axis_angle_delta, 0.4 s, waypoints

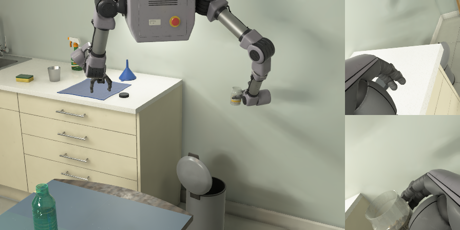R 176 -454 1014, 69 62 -37, 67 -74 0, 50, tips 15 13 124, 23 79 125, 5 78 126, -12 43 56, -28 40 51. L 478 236 998, 0 0 -100, -17 99 0, 82, tips 15 2 124, 25 -95 125, 5 -95 125, -11 -40 66, -27 -38 60. Base. Camera -2160 432 1859, 91 -21 -36, -22 -98 1

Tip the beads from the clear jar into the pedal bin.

right position: 0.1 0.0 0.0; rotation: -0.69 0.14 0.71 0.1; gripper: 3.5; thumb: 0.5 4.3 -1.4; index: -0.2 -2.3 -0.5; middle: 0.0 -2.0 -0.6; ring: 0.0 0.0 0.0; little: 0.0 0.0 0.0
left position: 0.1 0.0 0.0; rotation: 0.94 0.23 -0.25 0.2; gripper: 8.2; thumb: 0.0 0.0 0.0; index: 0.0 0.0 0.0; middle: 0.0 -0.1 0.0; ring: 0.0 0.0 0.0; little: 0.0 0.0 0.0
base: 1.1 -8.1 14.5
